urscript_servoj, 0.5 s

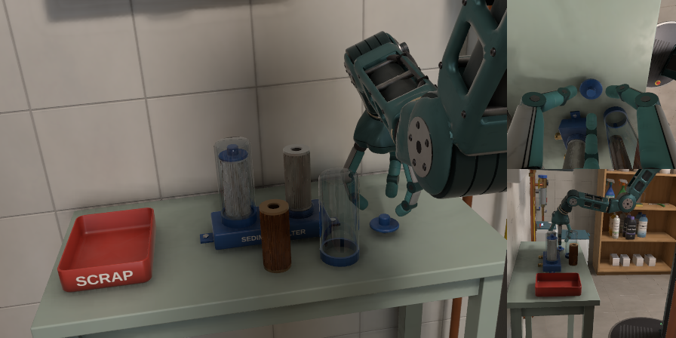R joints -15 23 77 -23 -67 -143, 560 86 60, 0 0 -100, -94 34 0, 52, tips 0 -35 153, 29 17 152, -30 17 152. Torso joints 746. Camera -214 147 454, 90 17 -40, 15 -99 -7
servoj([-0.2599, 0.3970, 1.3522, -0.4077, -1.1762, -2.4924])
rq_move(165)
set_thumb([0.000, -0.035, 0.153])
set_index([0.029, 0.017, 0.152])
set_middle([-0.030, 0.017, 0.152])
set_torso([0.746])

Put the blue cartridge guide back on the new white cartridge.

servoj([-0.2599, 0.4035, 1.2293, -0.4306, -1.0695, -2.4395])
rq_move(221)
set_thumb([0.000, -0.015, 0.153])
set_index([0.014, 0.008, 0.152])
set_middle([-0.015, 0.008, 0.152])
